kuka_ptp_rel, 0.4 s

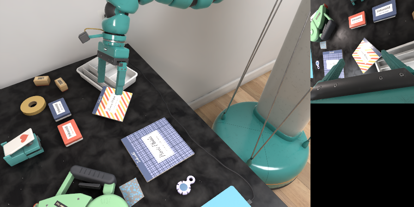R joints 25 12 -15 18 -4 -31 -14, 767 -160 842, 40 29 -87, 12 -96 -27, 110. Torso joints 736. Camera 914 376 1333, -33 -59 -74, -85 52 -3

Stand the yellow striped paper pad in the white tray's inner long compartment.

PTP_REL {A1 -6.64, A2 2.59, A3 3.13, A4 -2.82, A5 -0.97, A6 0.23, A7 -24.15}
